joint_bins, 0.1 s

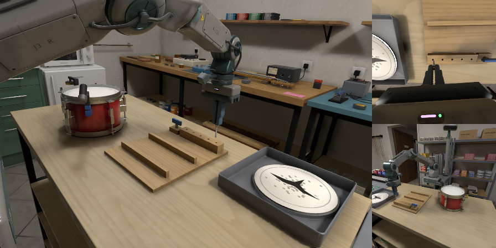R joints 22 61 43 60 -39 71 7, 725 -30 121, 0 0 -100, -17 99 0, 5. Torso joints 571. Base. Camera 198 -491 381, 60 70 -37, 77 -63 6

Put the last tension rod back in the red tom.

129 120 132 140 129 127 120 0 128 128 128 128
